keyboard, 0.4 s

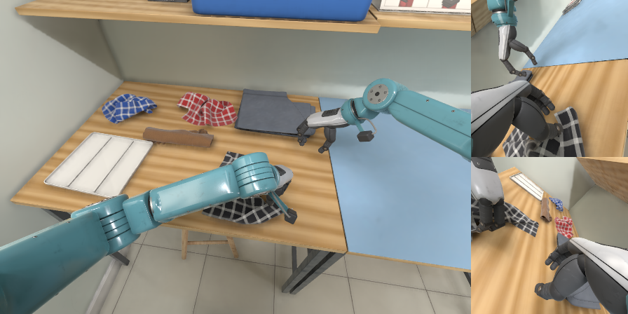R 229 451 443, 0 100 0, -81 1 58, 41, tips 15 19 124, 21 75 125, 4 75 125. L 107 495 295, 0 100 1, -61 1 -80, 30, tips 16 -24 124, 21 -69 125, 4 -70 125. Base. Head 9 49. Camera 1324, 0 75 66, 100 0 0

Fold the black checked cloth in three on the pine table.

R> a30 w4 q2 x1 index 0 -1 0 L> a10 r28 w1 q2 z9 thumb 0 5 0 index 0 -4 0 middle 0 -5 0
